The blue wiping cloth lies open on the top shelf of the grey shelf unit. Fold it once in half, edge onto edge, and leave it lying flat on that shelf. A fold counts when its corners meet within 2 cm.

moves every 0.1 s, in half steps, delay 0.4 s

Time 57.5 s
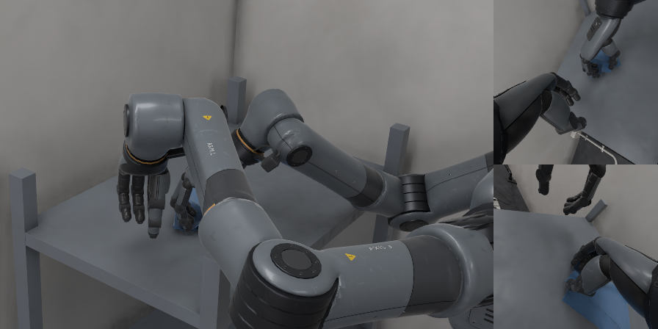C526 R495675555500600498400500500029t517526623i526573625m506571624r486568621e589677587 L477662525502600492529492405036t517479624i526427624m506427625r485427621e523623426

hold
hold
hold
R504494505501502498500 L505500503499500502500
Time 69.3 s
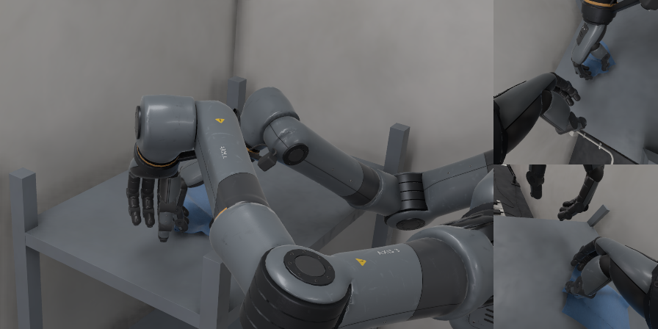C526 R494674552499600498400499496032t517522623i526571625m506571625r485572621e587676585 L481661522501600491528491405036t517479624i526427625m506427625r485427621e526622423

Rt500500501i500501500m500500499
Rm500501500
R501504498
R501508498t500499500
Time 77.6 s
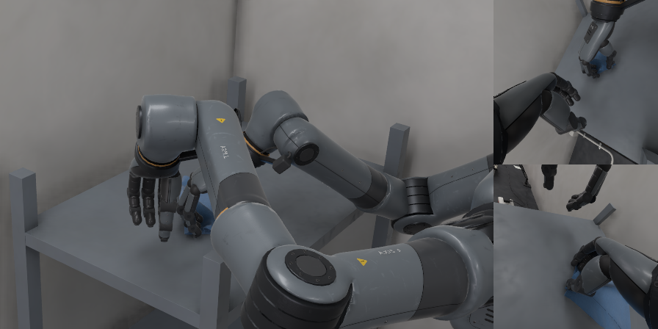C526 R499677554501600498401501490023t517529623i525568624m506571624r486565621e591679587 L481661522501600491528491404036t517479624i526427625m506427625r485427621e526622423

Rt500498501i500500501m500499501
Rt499495502i500502501m500501501r500498500
Rt499495502m500501501
Rt499495501m500501501r500498500
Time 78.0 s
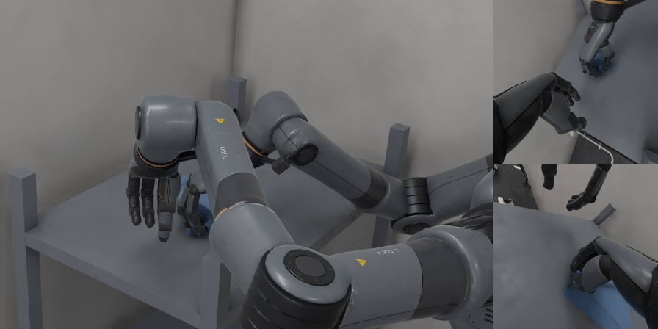C526 R498677554501600498401501489009t518539621i525561623m506567623r486563621e591679587 L481661522501600491528491405036t517479624i526427625m506427625r485427621e526622423

Rt500497501i500501500
Rt500497501i500501500
Ri500501500
hold
Rt500498500i500501500
Rt500494501i500504501m500504501r500504500
Rt500488501i501509501m500507501r499509500
Rt500486501i501511500m500510501r499514500
Rt500487500i501510500m500509501r499512500
Rt500490500i501508500m500508501
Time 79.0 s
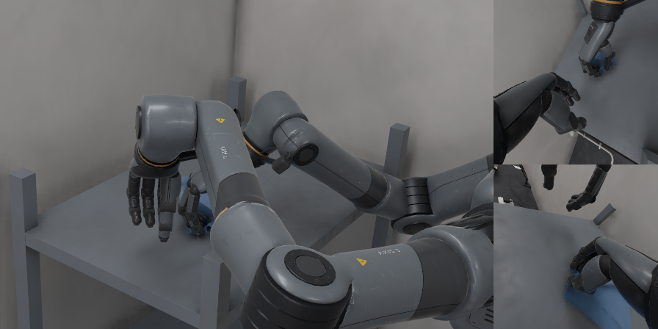C526 R498677554501600498401501490016t517532623i525564624m506567623r486561621e591679587 L481661522501600491528491405036t517479624i526427625m506427625r485427621e526622423

Rt500493500i500502500m500506501
Rt500495500m500506502
Rm500506502
R500506500
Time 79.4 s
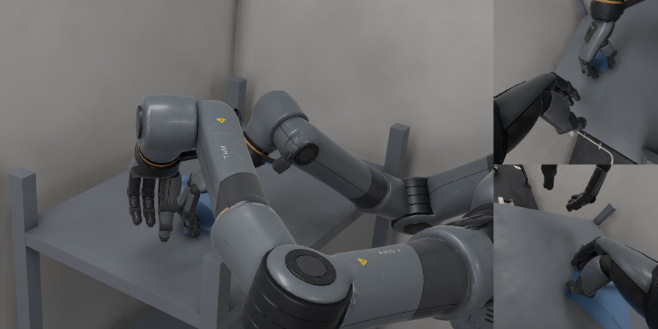C526 R499677554501600498401501490039t517519623i526576625m506574624r485575621e591679587 L481661522501600491528491405036t517479624i526427625m506427625r485427621e526622423

Rt500501500m500506502
Rt500503500m500503501r500498500
Rt500508500i500497500m500499500r500495500
Rt500512499i500494500m500497500
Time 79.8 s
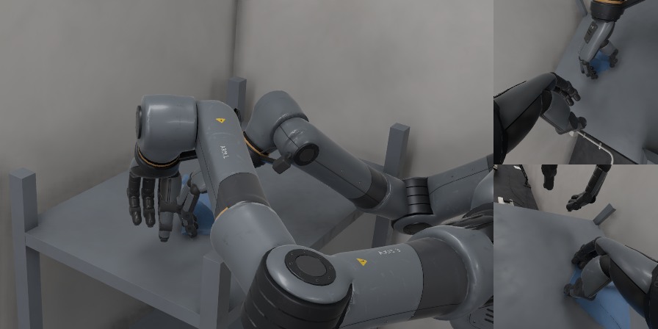C526 R499677554501600498401501490046t517514623i526577625m506576624r485577621e591679587 L481661522501600491528491405036t517479624i526427625m506427625r485427621e526622423

Rt501512498i499493499m500496499r500496500
Rt500507499m500496500r500496500
Rt500502500m500496501r500495500
Rt500497501i500500501m500498501
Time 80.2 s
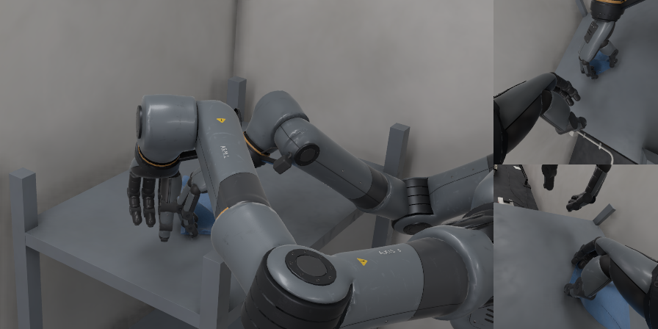C526 R498677553501600498401501490038t517520623i526574625m506576624r485573621e591679587 L481661522501600491528491405036t517479624i526427625m506427625r485427621e526622423

Rt500497501r500497500
R500506500m500499501r500498500
Ri500499500r500498500
Ri500504500m500505501r500503500
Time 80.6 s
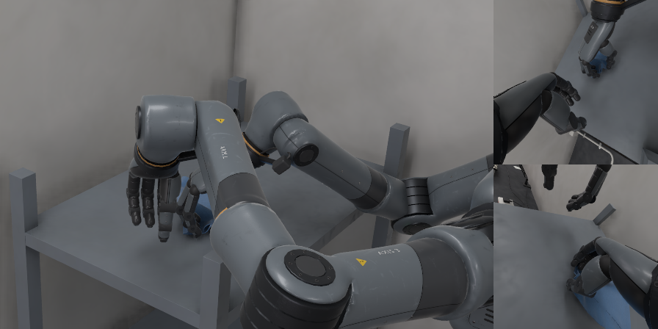C526 R498677553501600498401501489027t517527622i526569624m506571623r486568621e591679587 L481661522501600491528491405036t517479624i526427625m506427625r485427621e526622423

Ri501506501m500506502r499506501
hold
Ri501506500m500506501r499506501
Ri501506500m500506501r499506501
Ri501506500r500506501
Ri501506500m500506501r500505500
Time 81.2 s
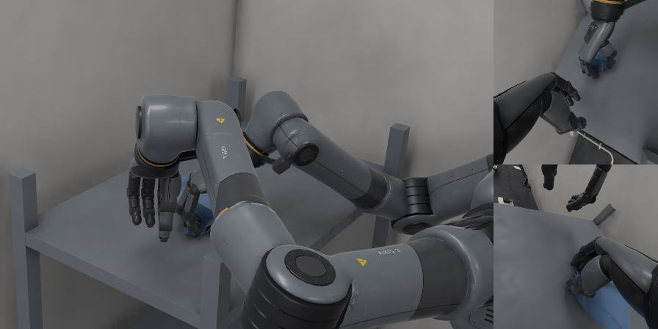C526 R499677553501600498401501490032t517524623i526573625m506572624r485570622e591679587 L481661522501600491528491405036t517479624i526427625m506427625r485427621e526622423

Ri501506500m500506501r500504500
Ri501506500m500506501r500504500
Ri501506500m500506501r500504500
Ri501506500m500506501r500504500
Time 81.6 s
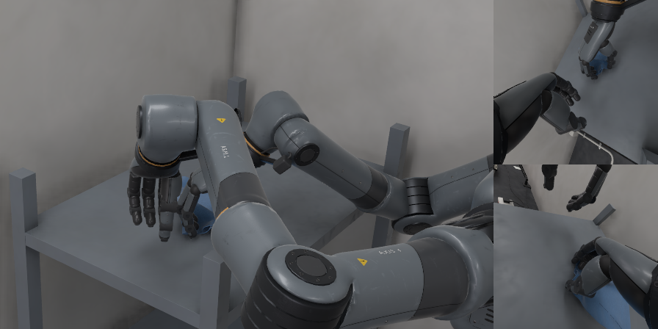C526 R499677553501600498401501490037t517524623i526579625m506575624r485577623e591679587 L481661522501600491528491404036t517479624i526427625m506427625r485427621e526622423

Ri501506500m500506501r500504499
Rm500506501r500504499
Rm500506501r500504499
Rm500506501r500505499
